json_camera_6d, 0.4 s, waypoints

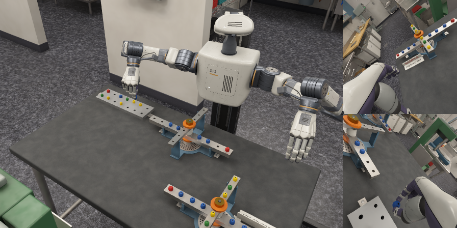R -177 -92 1500, -2 80 60, -13 60 -79, 5, tips 14 33 125, 15 61 126, 7 45 64, -10 42 57, -22 41 52. L 428 118 1099, -2 79 61, 41 -55 72, 96, tips 15 12 123, 21 -106 124, 4 -106 125, -13 -107 122, -28 -104 102. Base. Camera 971, 2 -79 -61
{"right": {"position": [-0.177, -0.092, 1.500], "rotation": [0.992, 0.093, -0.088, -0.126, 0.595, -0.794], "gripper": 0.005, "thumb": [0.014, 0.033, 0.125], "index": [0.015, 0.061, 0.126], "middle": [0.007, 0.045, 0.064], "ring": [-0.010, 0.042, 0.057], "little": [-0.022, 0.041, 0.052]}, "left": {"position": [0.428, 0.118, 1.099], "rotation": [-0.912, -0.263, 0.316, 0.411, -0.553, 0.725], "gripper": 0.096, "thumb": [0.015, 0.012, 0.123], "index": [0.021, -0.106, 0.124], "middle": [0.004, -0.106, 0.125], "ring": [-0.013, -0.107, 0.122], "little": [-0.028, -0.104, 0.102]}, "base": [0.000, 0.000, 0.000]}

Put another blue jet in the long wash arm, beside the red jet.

{"right": {"position": [-0.089, -0.069, 1.434], "rotation": [0.973, 0.154, -0.175, -0.232, 0.577, -0.783], "gripper": 0.000, "thumb": [0.015, 0.041, 0.123], "index": [0.017, 0.052, 0.123], "middle": [0.007, 0.045, 0.065], "ring": [-0.011, 0.043, 0.057], "little": [-0.021, 0.041, 0.052]}, "left": {"position": [0.429, 0.118, 1.099], "rotation": [-0.912, -0.263, 0.316, 0.411, -0.553, 0.725], "gripper": 0.096, "thumb": [0.015, 0.012, 0.123], "index": [0.021, -0.106, 0.124], "middle": [0.004, -0.106, 0.125], "ring": [-0.013, -0.107, 0.122], "little": [-0.028, -0.104, 0.102]}, "base": [0.000, 0.000, 0.000]}
